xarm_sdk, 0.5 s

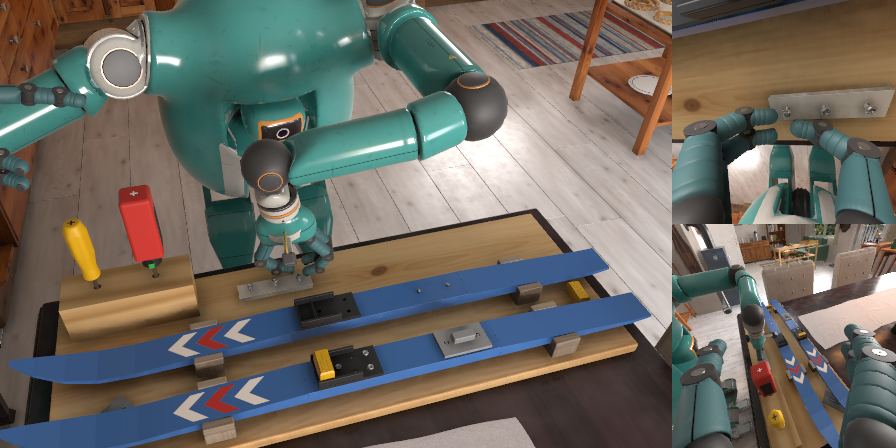R 430 -299 377, 32 89 -33, 94 -35 -3, 126, tips 0 -75 146, 12 74 147, -12 74 147. L 390 -11 42, -10 16 -98, -19 -97 -14, 12, tips 0 15 130, 12 -14 131, -12 -14 130. Base. Camera 1081 -134 740, -73 20 -65, 26 96 -1
right.set_servo_cartesian([430.4, -298.7, 376.6, -174.3, -70.8, 64.0])
right.set_gripper_position(850)
right.move_thumb(0.0, -74.9, 145.6)
right.move_index(11.5, 73.6, 146.7)
right.move_middle(-11.5, 73.6, 146.7)
left.set_servo_cartesian([389.8, -11.1, 41.9, -171.8, 7.0, -9.8])
left.set_gripper_position(79)
left.move_thumb(0.0, 14.9, 129.5)
left.move_index(11.5, -14.1, 130.6)
left.move_middle(-11.5, -13.7, 130.4)
base.move(0.0, 0.0, 0.0)

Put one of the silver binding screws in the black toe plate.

left.set_servo_cartesian([389.9, -10.3, 34.6, -171.3, 7.0, -9.7])
left.set_gripper_position(80)
left.move_thumb(0.0, 14.9, 129.6)
left.move_index(11.5, -13.6, 130.9)
left.move_middle(-11.5, -14.5, 130.8)
base.move(0.0, -0.1, 0.0)
